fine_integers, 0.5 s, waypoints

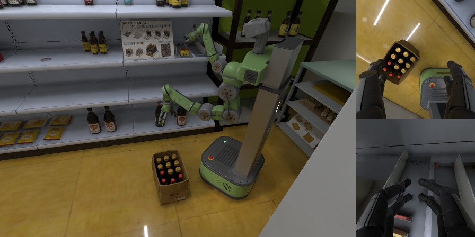R 733 -284 1011, 77 -30 -56, -44 -89 -14, 14, tips 19 -16 147, 18 14 146, -18 13 146, -18 -16 147. L 485 288 587, 0 0 -100, -1 -100 0, 126, tips 19 74 147, 18 -74 147, -18 -74 147, -18 74 147. Base. Camera -295 1176 1489, 48 -63 -60, -78 -62 3
73306,-28363,101095,26018,-7108,14159,1383,1888,-1628,14671,1842,1355,14648,-1842,1323,14633,-1842,-1619,14677,48466,28829,58695,-31389,82,6,12610,1867,7434,14676,1842,-7360,14719,-1842,-7389,14685,-1842,7352,14683,0,0,0

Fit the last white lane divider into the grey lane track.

81986,-21195,100548,26099,-7139,14539,1344,1887,-1621,14672,1842,1351,14646,-1842,1383,14645,-1842,-1684,14737,48468,28857,58678,-31409,81,0,12610,1867,7509,14681,1842,-7369,14712,-1842,-7398,14679,-1842,7361,14677,-3,1,2
